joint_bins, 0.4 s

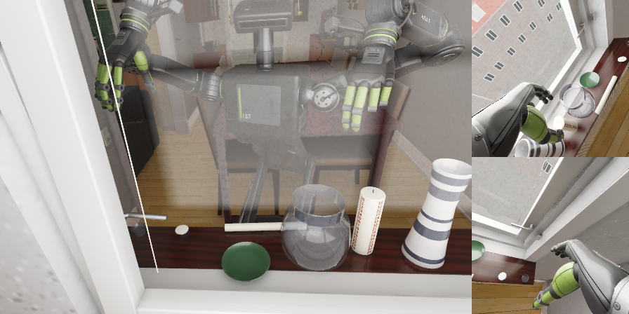R joints 122 25 -78 75 -97 98 -132, 537 -117 378, 0 0 -100, 100 0 0, 96, tips 15 -12 123, 21 106 124, 4 106 125, -13 107 122, -28 104 102. L joints 3 117 30 110 112 -75 28, 389 334 321, 0 0 -100, -100 8 0, 65, tips 15 -7 124, 24 -88 125, 6 -87 125, -10 -40 66, -22 -39 60. Torso joints 327. Camera 984 357 544, -78 -41 -48, -43 90 -7

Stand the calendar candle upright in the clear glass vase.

128 128 128 128 128 128 128 255 128 128 128 128 128 128 128 128 128 128 128 128 128 128 128 119 89 107 131 102 144 88 146 128 124 128 128 130 128 128 132 128 128 128 128 128 128 128 128
